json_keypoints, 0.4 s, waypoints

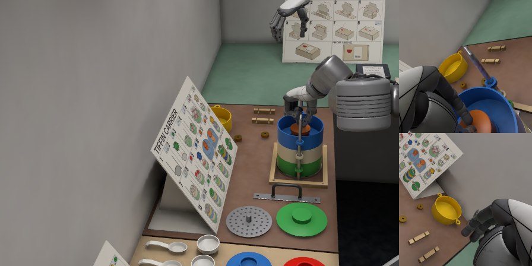R 607 -368 284, 0 0 -100, 90 43 0, 71, tips 11 7 134, 25 95 136, 6 95 135, -11 96 131. L 558 1 160, 1 -1 -100, -78 62 -2, 0, tips 17 -38 132, 18 -57 132, 7 -47 79, -11 -43 70. Base. Camera 539 1319 950, 21 -82 -53, -98 -20 -7
{"right": {"points": [607.2, -368.8, 404.1, 566.2, -387.9, 284.0, 648.6, -349.1, 284.2], "thumb": [11.5, 7.3, 134.3], "index": [24.6, 94.7, 135.6], "middle": [6.5, 94.6, 135.4], "ring": [-11.1, 95.6, 131.4]}, "left": {"points": [556.7, 2.7, 279.5, 550.5, 7.2, 159.3, 566.1, -5.2, 159.7], "thumb": [16.8, -38.5, 131.9], "index": [18.3, -56.9, 132.5], "middle": [6.9, -46.9, 78.9], "ring": [-10.6, -43.4, 70.4]}, "base": [0.0, 0.0, 0.000]}

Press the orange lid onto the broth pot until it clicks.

{"right": {"points": [607.7, -369.1, 403.4, 566.4, -388.2, 283.3, 649.2, -349.3, 283.6], "thumb": [11.1, 7.1, 134.2], "index": [24.6, 94.9, 135.6], "middle": [6.5, 94.8, 135.4], "ring": [-11.1, 95.0, 131.6]}, "left": {"points": [556.2, 3.5, 273.5, 547.5, 10.0, 153.3, 568.1, -6.4, 153.8], "thumb": [16.1, -34.1, 134.5], "index": [16.6, -65.8, 135.5], "middle": [7.0, -46.9, 80.1], "ring": [-10.6, -43.4, 72.3]}, "base": [-0.1, -0.2, 0.000]}
